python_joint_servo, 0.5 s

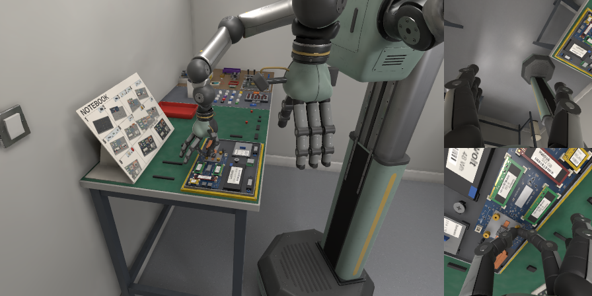R joints 72 21 -98 80 -73 -13 133, 524 -93 51, -1 0 -100, 96 28 -1, 0, tips 0 -9 145, 23 90 138, 0 5 146, -23 91 138. L joints 150 65 -138 128 -84 22 -126, 397 362 359, 0 0 -100, 1 -100 0, 126, tips 0 76 145, 23 -74 147, 0 -74 147, -23 -74 147. Torso joints 888. Base. Camera 615 798 620, -14 -84 -52, -99 17 0
right.servo_j([1.265, 0.360, -1.706, 1.400, -1.279, -0.234, 2.315])
right.gripper.move(0.000)
right.move_thumb(0.000, -0.009, 0.145)
right.move_index(0.023, 0.090, 0.138)
right.move_middle(0.000, 0.005, 0.146)
right.move_ring(-0.023, 0.091, 0.138)
left.servo_j([2.622, 1.139, -2.415, 2.232, -1.462, 0.386, -2.195])
left.gripper.move(0.126)
left.move_thumb(0.000, 0.076, 0.145)
left.move_index(0.023, -0.074, 0.147)
left.move_middle(0.000, -0.074, 0.147)
left.move_ring(-0.023, -0.074, 0.147)
torso.move(0.888)
base.move(0.000, 0.000, 0.000)

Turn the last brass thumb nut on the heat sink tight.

right.servo_j([1.398, 0.332, -1.924, 1.451, -1.145, -0.118, 1.503])
right.move_thumb(0.000, -0.008, 0.144)
right.move_index(0.023, 0.102, 0.130)
right.move_middle(0.000, 0.006, 0.146)
right.move_ring(-0.023, 0.102, 0.129)
left.servo_j([2.623, 1.143, -2.416, 2.236, -1.463, 0.383, -2.194])
torso.move(0.889)
